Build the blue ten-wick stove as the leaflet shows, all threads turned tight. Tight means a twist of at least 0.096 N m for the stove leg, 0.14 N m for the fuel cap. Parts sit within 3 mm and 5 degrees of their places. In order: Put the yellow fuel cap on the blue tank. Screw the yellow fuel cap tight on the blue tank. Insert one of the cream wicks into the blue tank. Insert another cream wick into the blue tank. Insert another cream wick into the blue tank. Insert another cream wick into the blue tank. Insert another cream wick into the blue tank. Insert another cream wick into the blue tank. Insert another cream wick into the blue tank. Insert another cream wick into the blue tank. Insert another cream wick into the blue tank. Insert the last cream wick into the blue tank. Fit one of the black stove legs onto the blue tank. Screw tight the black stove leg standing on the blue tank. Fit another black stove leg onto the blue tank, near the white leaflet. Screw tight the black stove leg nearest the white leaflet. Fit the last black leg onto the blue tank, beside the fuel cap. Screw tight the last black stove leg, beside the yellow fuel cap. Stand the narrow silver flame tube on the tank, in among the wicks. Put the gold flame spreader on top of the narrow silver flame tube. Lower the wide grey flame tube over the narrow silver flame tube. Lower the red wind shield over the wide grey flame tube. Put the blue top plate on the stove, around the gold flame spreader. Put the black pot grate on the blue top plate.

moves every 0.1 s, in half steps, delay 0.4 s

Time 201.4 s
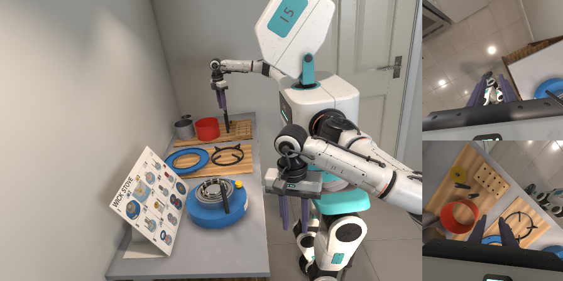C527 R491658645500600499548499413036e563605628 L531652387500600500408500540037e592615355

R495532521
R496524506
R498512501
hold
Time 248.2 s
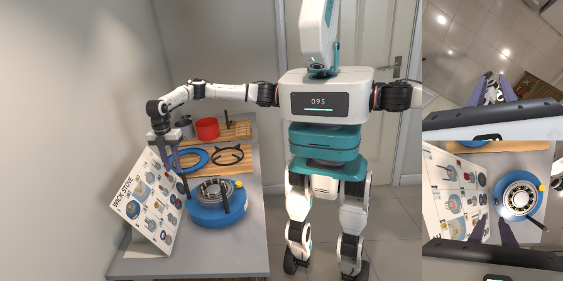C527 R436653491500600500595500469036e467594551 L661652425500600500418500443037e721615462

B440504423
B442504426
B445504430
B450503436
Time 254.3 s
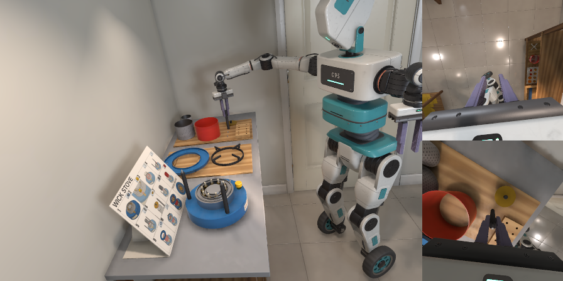C527 R493686682500600500597500525017e567608677 L644652455500600500400500504037e712615449

R543452392499440498500
R548462384499442498500
R549468379499440498500e502484499
R548474377499440498500e492482490
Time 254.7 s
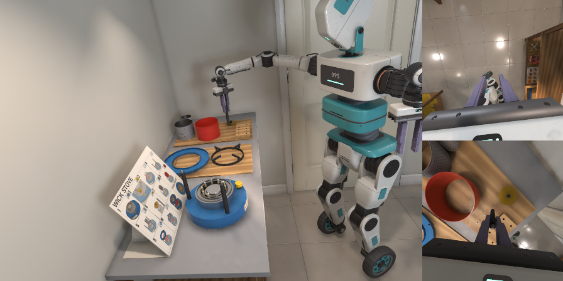C527 R496675676499600500584500554017e571604680 L644652456500600500400500504037e712615449

R548476377499440498500e485480482
R548480377499440498500
R547482375497440499500
R549486375499442496500
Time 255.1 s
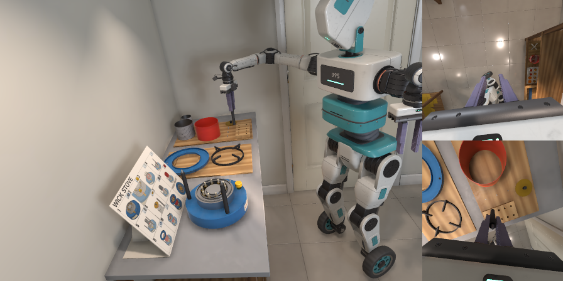C527 R506666652499600501552500585017e574601683 L644652456500600500400500504037e712615449

R548488377499442498500
R547488375499440498500e461474442
R550488377497440499500e462472433
R550490377497440499500e463472424
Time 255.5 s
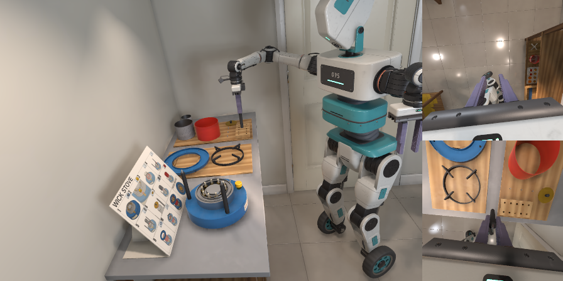C527 R516662625499600501509499600017e570597678 L644652456500600500400500504037e712615449

R548490377499440498500
R545492376500442500500
R547494375498442501500
R548494377497440499500
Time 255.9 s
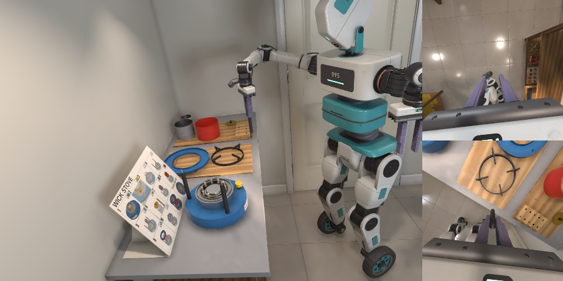C527 R527659598500600501464499593017e562592665 L644652456500600500400500504037e712615449

R548496377497440499500e483490393
R548500377498442501500
R547502380498444501500
R545504387498454501500
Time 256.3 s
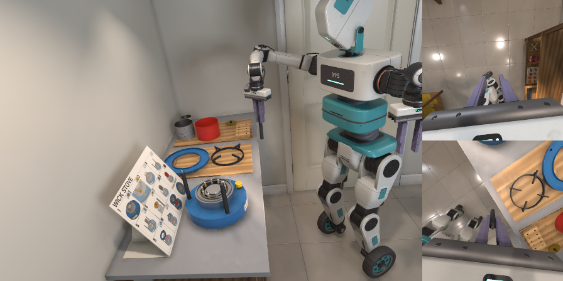C527 R538657571500600501427499568017e554588644 L644652455500600500400500504037e712615449

R538508402500466500500
R525510431498482501500
R515512460
R504508483
